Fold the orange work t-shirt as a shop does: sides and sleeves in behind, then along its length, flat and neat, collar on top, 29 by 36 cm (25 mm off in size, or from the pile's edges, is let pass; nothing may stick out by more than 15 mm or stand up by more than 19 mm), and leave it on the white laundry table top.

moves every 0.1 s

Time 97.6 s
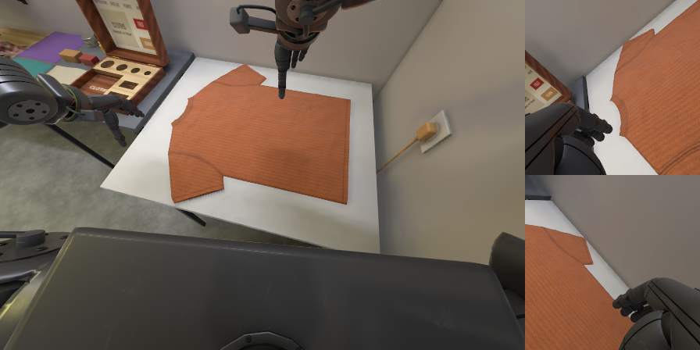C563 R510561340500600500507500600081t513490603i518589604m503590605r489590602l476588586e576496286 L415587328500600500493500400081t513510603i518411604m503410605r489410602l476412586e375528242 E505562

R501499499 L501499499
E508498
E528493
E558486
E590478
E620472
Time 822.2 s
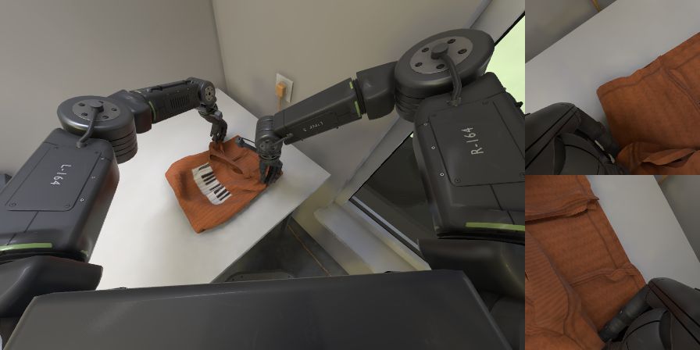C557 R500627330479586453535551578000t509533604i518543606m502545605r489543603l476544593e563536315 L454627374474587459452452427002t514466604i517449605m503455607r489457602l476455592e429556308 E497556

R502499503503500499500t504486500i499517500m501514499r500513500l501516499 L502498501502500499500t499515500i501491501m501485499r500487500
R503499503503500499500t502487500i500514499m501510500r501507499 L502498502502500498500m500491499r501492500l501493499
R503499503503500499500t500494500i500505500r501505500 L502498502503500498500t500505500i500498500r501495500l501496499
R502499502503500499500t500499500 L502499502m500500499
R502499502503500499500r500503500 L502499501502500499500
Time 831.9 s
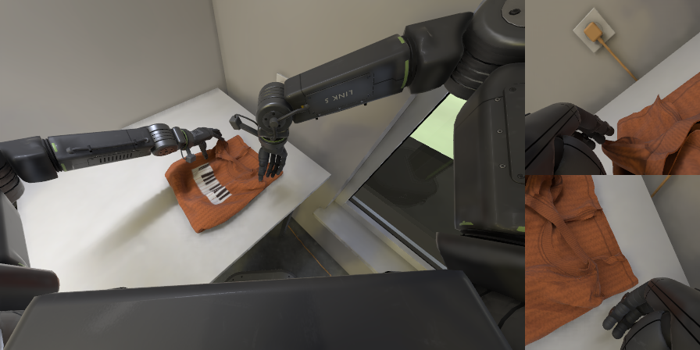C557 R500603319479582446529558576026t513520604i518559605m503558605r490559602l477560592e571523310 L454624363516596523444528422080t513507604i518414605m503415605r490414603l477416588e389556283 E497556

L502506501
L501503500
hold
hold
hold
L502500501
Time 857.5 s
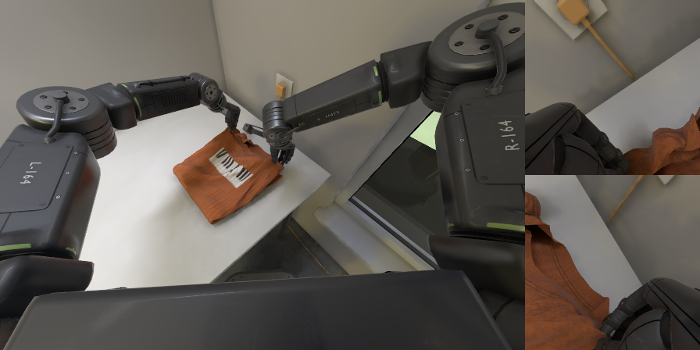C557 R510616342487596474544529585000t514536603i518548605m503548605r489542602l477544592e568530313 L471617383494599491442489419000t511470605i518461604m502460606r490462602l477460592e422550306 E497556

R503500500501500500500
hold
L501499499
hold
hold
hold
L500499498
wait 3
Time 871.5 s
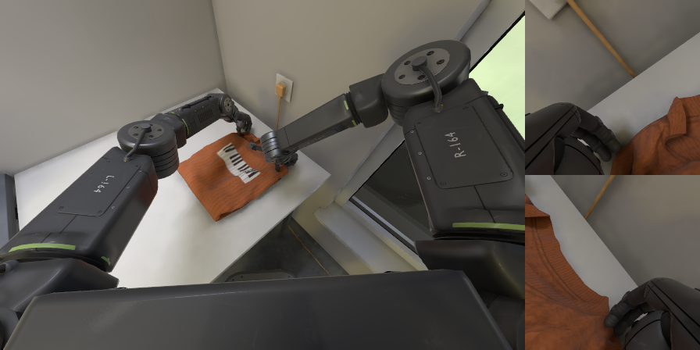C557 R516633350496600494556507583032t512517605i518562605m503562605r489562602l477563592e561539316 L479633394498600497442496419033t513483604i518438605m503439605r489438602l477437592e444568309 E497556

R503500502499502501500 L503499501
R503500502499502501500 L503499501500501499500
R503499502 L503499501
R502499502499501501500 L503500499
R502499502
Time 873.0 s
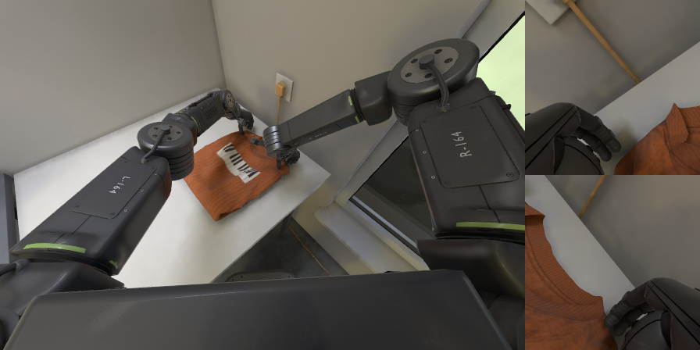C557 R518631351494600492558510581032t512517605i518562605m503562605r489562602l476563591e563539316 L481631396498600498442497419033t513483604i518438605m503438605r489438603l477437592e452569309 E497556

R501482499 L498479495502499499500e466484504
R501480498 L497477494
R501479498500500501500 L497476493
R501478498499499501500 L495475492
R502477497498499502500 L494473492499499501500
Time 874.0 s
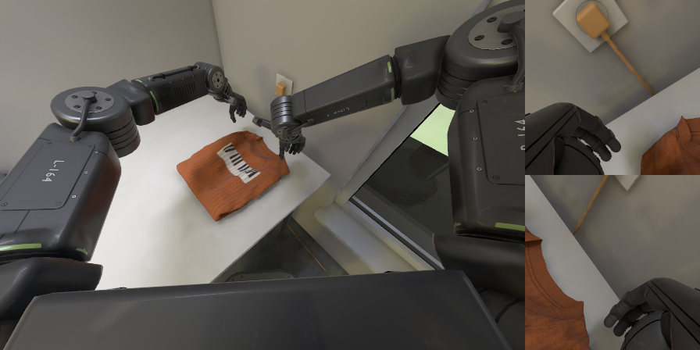C557 R518612347489598484553520582032t512517605i518562605m503562605r489562602l476563591e572528311 L474610390495600493444492418033t513483604i518438605m503438605r489438603l477437592e431552309 E497556

R495475481494496504500 L482473487495499503500e488478497
R494475480494496504500 L481474486494499504500e491479498
R494477480493496504500 L481475486492499505500e495481497
R493479480492496504500 L481477486491499506500e497488498
R493480481491496505500 L482479486490499507500e501490499
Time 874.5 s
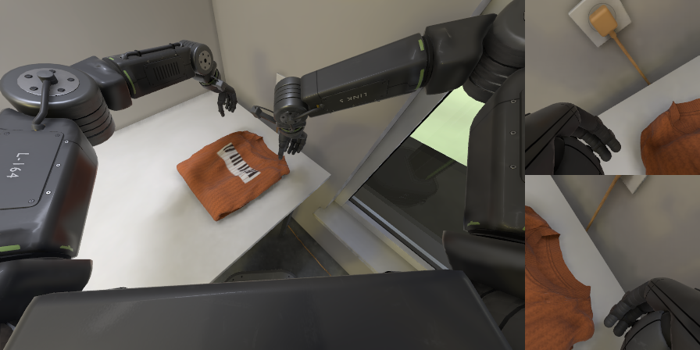C557 R515602338485595473547531583032t512517605i518562605m503562605r489562602l476563591e577523308 L466600385489598483446480418033t513483604i518438605m503438605r489438603l477437592e426543307 E497556

R493481482490495505500 L481481485490500507500e502490500
R492483481490495505500e504491494 L481482485489500507500
R492484481490495505500e500487494 L481483484489500507500
R491485481490495505500e499488495 L481484485490499507500
R491487482491495504500 L481486485491499506500
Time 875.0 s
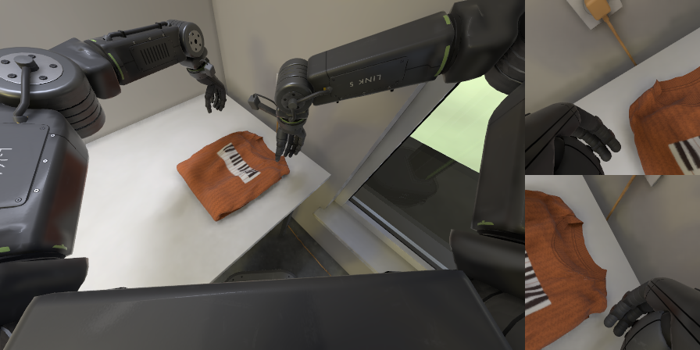C557 R512595330481589458538546580032t512517605i518562605m503562605r489562602l476563591e579518305 L458593378479593468450462422033t513483604i518438605m503438605r489438603l477437592e425538306 E497556

R491488482491495504500 L482487486492499506500
R492489484492496504500 L483489486492500505500
R492491484493496504500 L484491487493500505500e502491499
R493493486494497503500 L485492488493500505500e504490498
R494494487495497503500 L487493489495499504500e503491500
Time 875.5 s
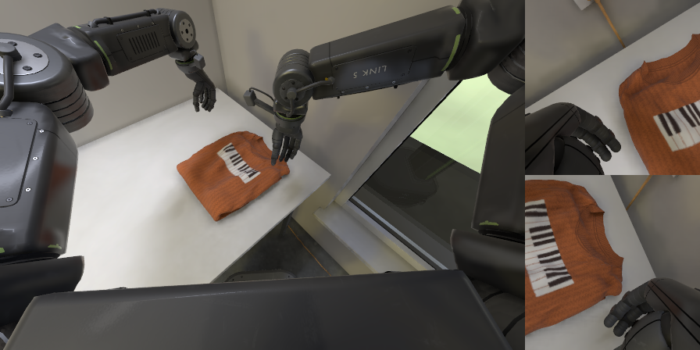C557 R508591324479583449531555577032t512517605i518562605m503562605r489562602l476563591e580518305 L451589373474587459453451427033t513483604i518438605m503438605r489438603l477437592e425534305 E497556

R496496491 L492495492e502496501
R498498495498499501500 L496497495498500501500e503499501
L499499498
hold
hold
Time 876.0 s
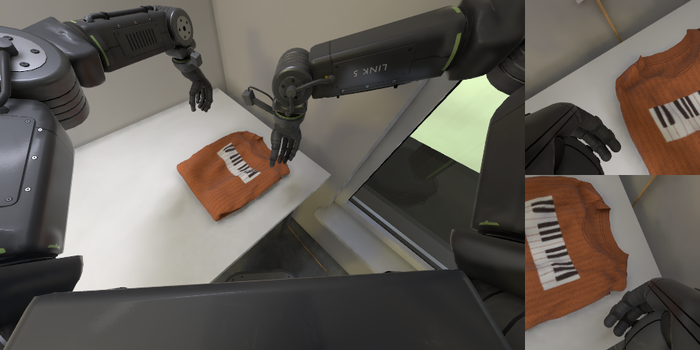C557 R507590322479581446529558576032t512517605i518562605m503562605r489562602l476563591e580519305 L449588372472585456454448428033t513483604i518438605m503438605r489438603l477437592e425532305 E497556

hold
R497498497t500495500i500505500m500505500r500505500l501505500 L500498495t500506500i500494500m500494500r500494500l500494500
R493496495t500490500i500511500m500511500r500511500l500511500e491492499 L499497492t500511500i500489500m500488500r500489500l500488500
R489495493t500485500i500515500m500516500r500514500l500514499e485486498 L498495489t500516500i500484500m500484500r501486500l500487499
R486494492t500482500i500517500m500517500r500517500l500514497e484487499 L497495487t500518500i500483500m500482500r501482499l500488496
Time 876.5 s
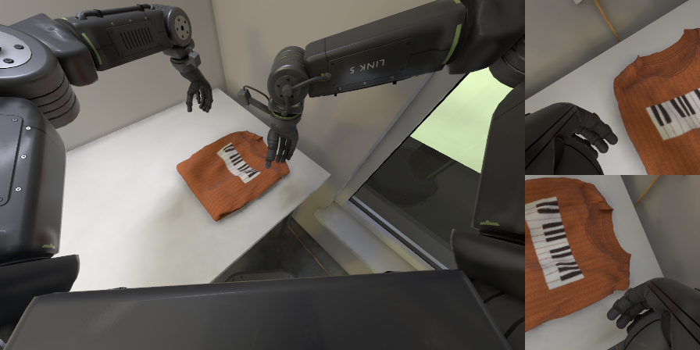C557 R505589320479581446529558576056t512505605i518574605m503574605r489574603l476576591e577516304 L449587369472585456454448428058t513496605i518425605m503425605r489426603l477424591e423531304 E497556

R484493491t500482498i500517499m500518500r500518500l500513495e483491501 L498494485t500518499i500484499m500483500r500483499l500488495
R483492491i500512499l500510495 L498494484
R482492490l500506497 L498493484i500495499r500494500l499492496
R482492489 L497493483
R482492489 L497493483i500499500
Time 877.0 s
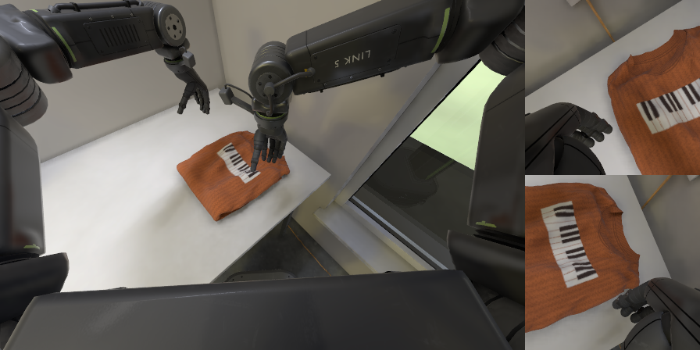C557 R497586316479581446529558576081t512490603i518589604m503589605r489590603l476588586e571512305 L448584363472585456454448428081t513510603i518411604m503411605r490410602l476413586e416527300 E497556

R482492490 L497493482
R483492490500501500500 L498493483500500500500
R484493491 L498494485
R486494492 L499495488
R489495493 L499495490
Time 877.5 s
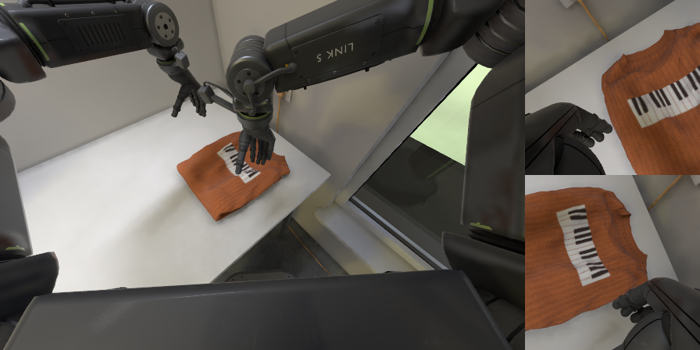C557 R490583313479581446530558576081t512490603i518588604m503589605r489590603l476588586e565511305 L447582357472585456454448428081t513511603i518411604m503411605r490410602l476412586e411525296 E497556

L500497493
L500498496
R500499499
hold
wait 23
B501499498
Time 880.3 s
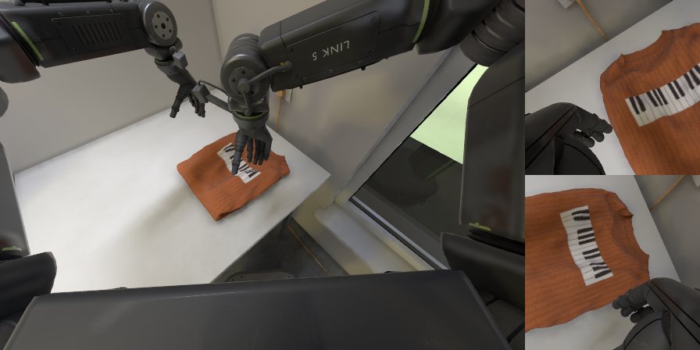C557 R489583312479581446530558576081t512490603i518588604m503589605r489590603l476588586e563510305 L447582356472585456454448428081t513511603i518411604m503411605r490410602l476412586e410524295 E497556

B503496487
B507492471
B510488458
B511487456
B509489465
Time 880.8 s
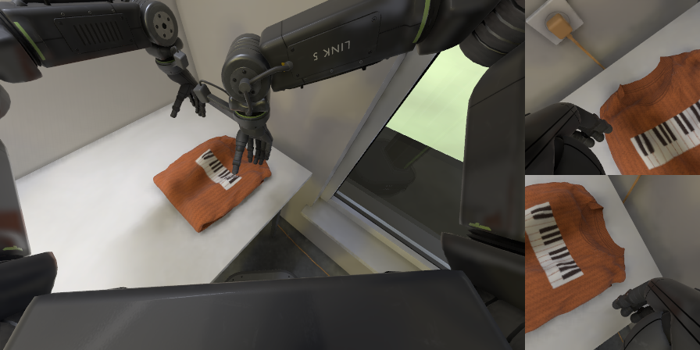C557 R489583312478581446530558575081t512490603i518588604m503589605r489590603l476588586e561510305 L447582356472585456454447428081t513511603i518411604m503411605r490410602l476412586e408524293 E497556

B505495483
hold
hold
hold
hold
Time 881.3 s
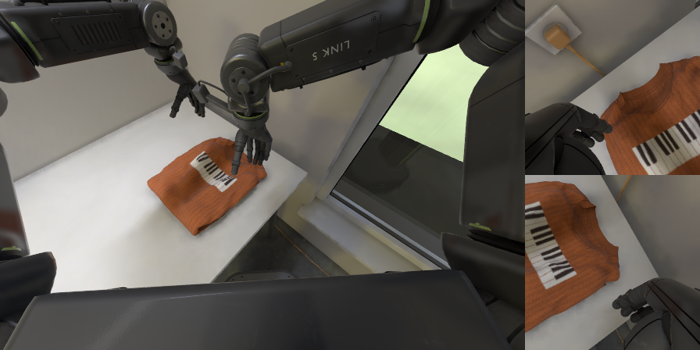C557 R489583312479582446530558576081t512490603i518588604m503589605r489590603l476588586e564510305 L447581356472585456454448428081t513511603i518411604m503411605r490410602l476412586e411524295 E497556

hold
hold
hold
hold
hold
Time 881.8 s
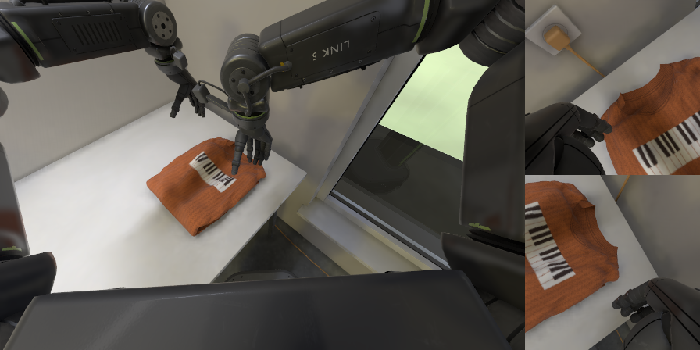C557 R489583312479581446530558576081t512490603i518588604m503589605r489590603l476588586e563510305 L447582356472585456454448428081t513511603i518411604m503411605r490410602l476412586e410524295 E497556

hold
hold
R502502504501500499500t500511502i500495501m500494500r500495500l500496502 L502502503501500499500t500490501i500505501m500506500r500505500l501504502
R503504508503500499500t500517502i500489501m500489500r500489500l500492504 L502505506503500499500t500485501i500511501m500511500r500511500l501508504
R504507513505500498500t500516501i500489500m500488500r500489499l500492504 L503508510504499498500t500485501i500512501m500512500r500512500l501508504
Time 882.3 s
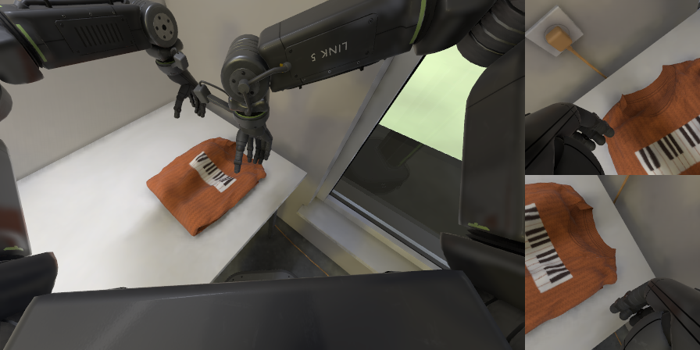C557 R490584314479583447530557577066t512502605i517580607m503582605r489582603l476583589e563510305 L447583358473586458454449427068t513499604i518419605m503419605r490418602l477418589e410525295 E497556

R505509515506501498500t500512500i500493499m500488500r500490499l500494503 L503510513505499497500t500488500i500512500m500512500r500511500l500507503
R505511517506501497500t500510500i500492499m500488500r500489500l500493503 L504512514506499496500t500487500i500511500m500512500r500512500l500509502
R506512519507501497500i500489500m500488500r500488500l500491502 L504514515506499496500t500488500i500511500m500512500r500512500l500510502
R505514520507501497500t500506500i500488500m500489500r500488500l501489501 L505516516507499496500t500494500i500511500m500511500r500512500l500512501
R506515521508501497500i500495500m500495500r500495500l500489500 L504517517507498496500t500496500i500505500m500505500r500505500l500505500
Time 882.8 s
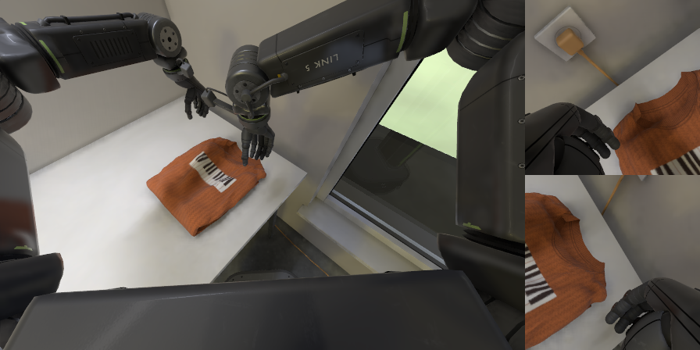C557 R492589323482588456533548581037t512514605i517565605m503564605r489565602l477569592e561512306 L448589365478591465452458423036t513484605i518436606m503436605r490436602l477433592e411529297 E497556

R506517521509501497500t500503500i500495500m500496500r500495500l500497499 L505519517508498496500t500501500r500504500l500504500
R506518521509501496500t501500500i500499500m500499500l500496500 L505520516508498495500t500495499i500502499m500501499l500503500
R505520520509501496500t501506499i500495500m500497500l500498500 L504521515508499495500t500499500i500502500m500502500l500502500
R505521519509501496500t500501500i500499500m500499500 L504522514508499495500t500497500i500503500m500501500l500502500e502512504
R505522519510501496500t500508498i500496499m500498499e492515509 L504523514508499495500t501491499i500506500m500503500e502513504
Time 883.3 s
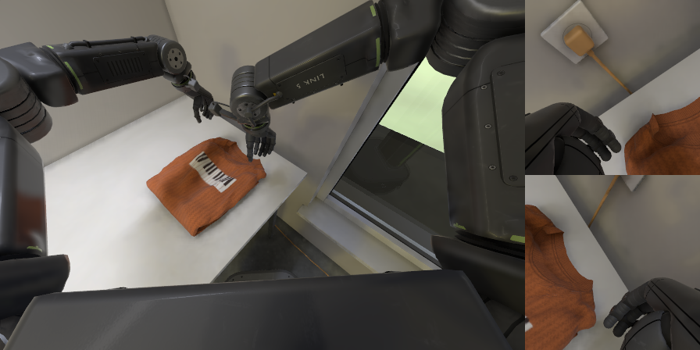C557 R494598332487594467537535586030t513518604i517561605m503561605r489561602l477563592e558514308 L450598372485596475452471418031t513482604i518439605m503438605r490438602l477436592e411535299 E497556

R504522518510501496500t500499500i500501500m500501500e492517509 L505523513509498495500t500501500i500501500m500501500
R504523516510501496500i500501500 L505523511508498495500i500499500
R503523514509501496500m500501501e491517508 L505524510508498496500
R503523513509501497500e493522510 L504523509507499496500t500502500
R502524512509501497500 L504524508507499497500
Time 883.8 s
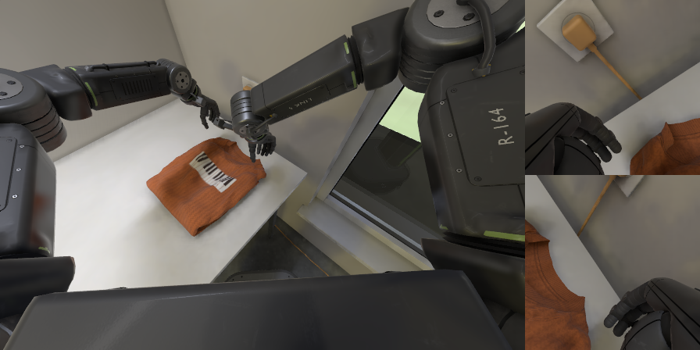C557 R495608340492598481540521589031t513518604i517561605m503562606r489561602l477563592e554521312 L452609378492599485452483414031t513482604i518439605m503439605r490438602l477437592e411541301 E497556

R502524511509501497500 L504523507506499497500
R502523509508501496500 L503522505506498497500
R502521507507501497500 L503520504505498497500
R502520506507501497500 L502518503505499497500
R501518504506500498500 L503517502504499498500
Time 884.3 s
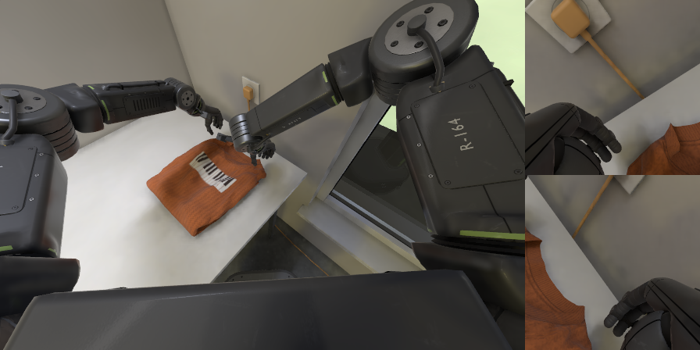C557 R496618344496600491542509590031t513518604i517561605m503561606r489561602l477563592e549528314 L453618381497600493453492412031t513482604i518439605m503439605r490438602l477437592e411547301 E497556

R501515503505500498500 L502514502504500498500
R501509502 L502509500
R501504500502500499500
R501501500 L501500499
hold
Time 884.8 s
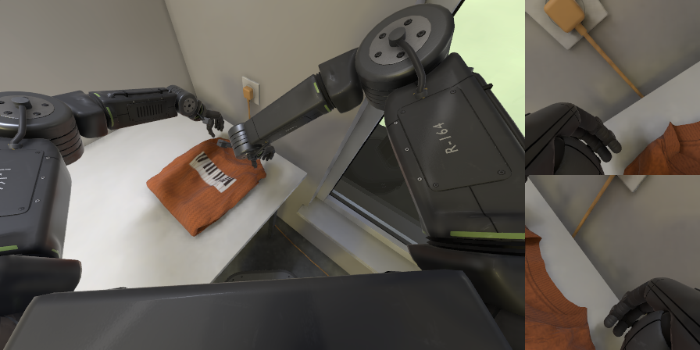C557 R496622345498600495542505591031t513518604i517561605m503561606r489561602l477563592e546530314 L454622382498600495453495412031t513482604i518439605m503439605r490438602l477437592e411550301 E497556

hold
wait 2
R501501500500502500500 L502501499
R502504501500503500500 L502504500500500501500
R503507502499505501500 L503506502
R503509502499505501500 L503508502499500501500
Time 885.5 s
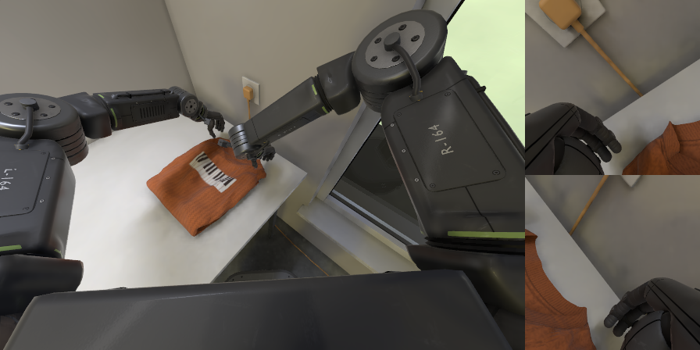C557 R496623346497600495545506589031t513518604i517561605m503561606r489561602l477563592e546532315 L454623382497600495453494412031t513482604i518439605m503439605r490438602l477437592e412551302 E497556

R503510502499506501500 L504509502
R503511502499507501500 L504511502499501501500
R503511502499507501500 L503512502499501501500
R502512502499507501500 L502512501499501501500
R501512501 L502512500
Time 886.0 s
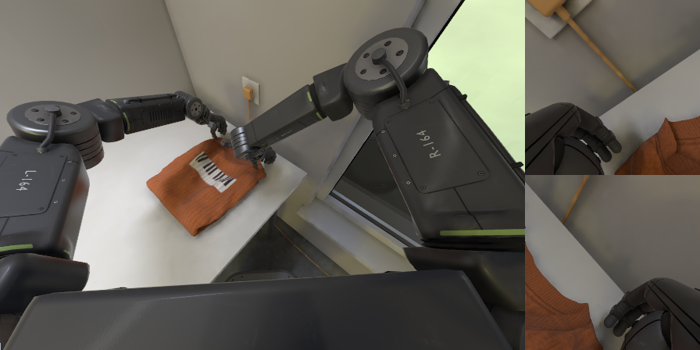C557 R497628347496600493554508584031t513518604i517561605m503561606r489561602l477563592e545536316 L455628383496600493452492412031t513482604i518439605m503439605r490438602l477437592e415555303 E497556

R501512500500503500500 L501511499
R501511499 L501511499e508507504
R501510499e501513502 L501510499
R501509500e504514502 L501509499
R501508499e505514502 L501507499
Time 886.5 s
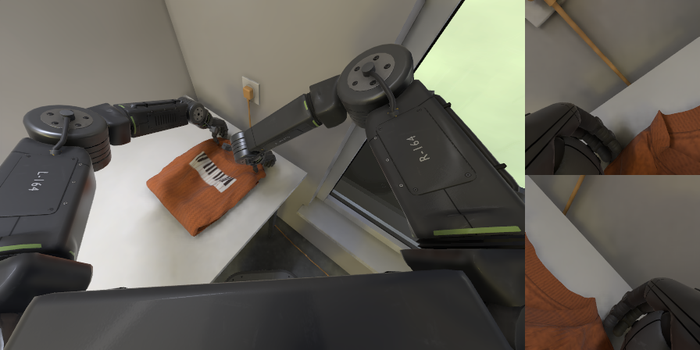C557 R497633348496600493555508583031t513518604i517561605m503561606r489561602l477563592e544540316 L455633384496600493452492412031t513482604i518439605m503439605r490438602l477437592e417557304 E497556

Re503512502
hold
R501500499
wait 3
L501500498
R500500499
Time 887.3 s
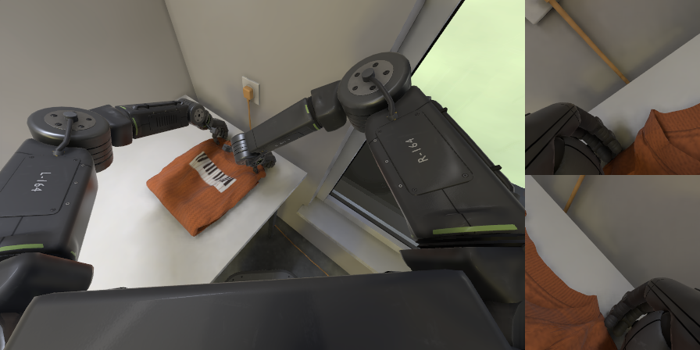C557 R497634348496600493555508583031t513518604i517561605m503561606r489561602l477563592e545543317 L455634384496600493452492412031t513482604i518439605m503439605r490438602l477437592e418558304 E497556

R500501499 L500502498
L500502498
R501502499 L500502498
R501501499 L501502498
L501503498
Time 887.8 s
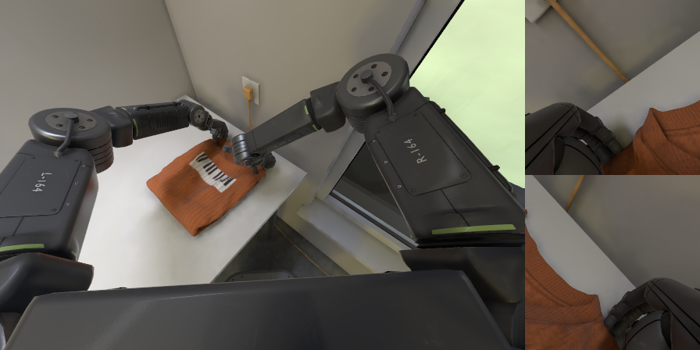C557 R497635348496600494555508583031t513518604i517561605m503561606r489561602l477563592e545544317 L455635384496600494452492412031t513482604i517439605m503439605r490438602l477437592e418558304 E497556

hold
Li500499500
R500501499 L500502498
hold
Ri500499500 Lt500500501
R501501499
Li500499501
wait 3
Rt500502500i500498500m500496499r500497500l500497500 Lt500495499i500503500m500502500r500503500l500502500
Rt500504500i500496500m500494499r500495500l500495500 Lt500493499i500505500m500505500r500505500l500504500
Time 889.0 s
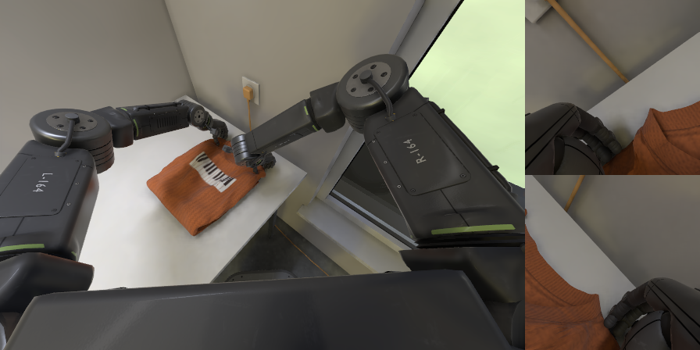C557 R497635348496600494555507583030t513518604i518561605m503561606r489561602l477563592e545544317 L455635384496600494452493412030t513482605i517440606m503439605r490439602l477437592e418559305 E497556

Rt500504500r500495500l500495500 Li500506500r500505500l500504500
Rt500504500i500496500m500495500r500495500l500495500 L500502498t500495500i500506500m500505500r500505500l500504500
R500501499t500504500i500496500m500496500r500495500l500495500 Lt500496500i500507499m500505500r500505500l500505500
Ri500496500m500496500r500495500l500495500 Li500507499m500505500r500505500l500505500
Rt499504500i500496500m500496500r500495500l500494500 Lt500495500i500506500m500505500r500505500l500506500
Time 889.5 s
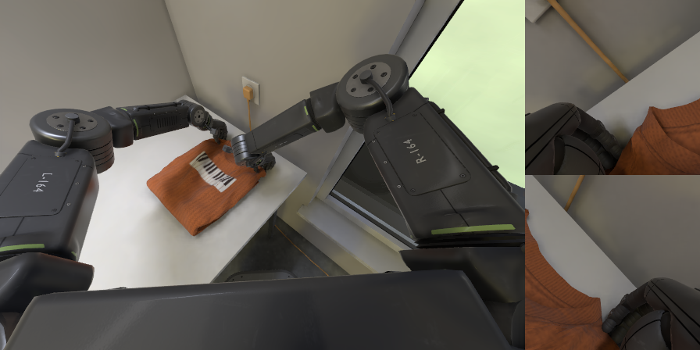C557 R497635348496600494555508583018t513523604i517555605m503553605r489553602l476555592e545544317 L455635384496600494452493412016t513476605i517447605m503447605r490447602l477444592e418559304 E497556

Rt499504500i500496500m500496500r500495500l500495500 Lt500495500i500504500m500505500r500506500l500506500
Rt500504500i500496500m500496500r500495500l501494500 Lt500494500i500505500m500505500r500506500l500506500
Rt500505500i500496500m500496500r500495500l501494500 L501502499t500493500i500506500m500505500r500506500l500506500
Rt500505500i500496500m500495500r500495500l500494500 Lt500492499m500505500r500506500l500506500
Rt500506500i500496500m500495500r500495500l500495500 Lt500497499i500506500m500505500r500506500l500506500
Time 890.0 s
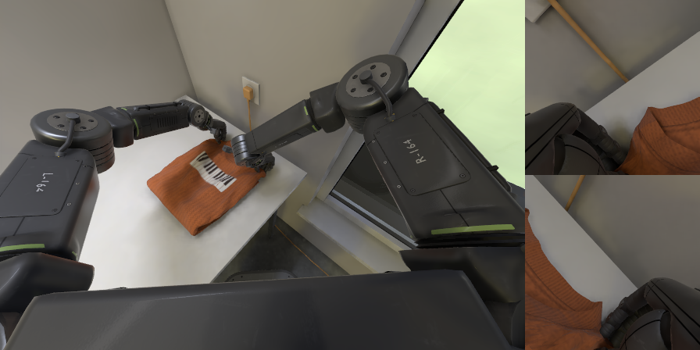C557 R497635348496600494555508583008t513528605i517549605m503547605r489545602l477546592e545544317 L455635384496600493453492412007t512473606i518453606m503454606r490455603l476453592e418559305 E497556

Rt500506500i500496500m500495500r500494500l500494500 Li500507499m500506500r500506499l501506500
Rt500507499i500496500m500495500r500494500 Li500507498m500507499r500505499l501505500
R500501499t500508499i500495500m500495500 Lt500492498i500504499m500502499
Rt500509499i500495499m500494499 Lt501484496i499506498m501503498
Rt500504499i500494499 Lt502477493i499508497m501504497
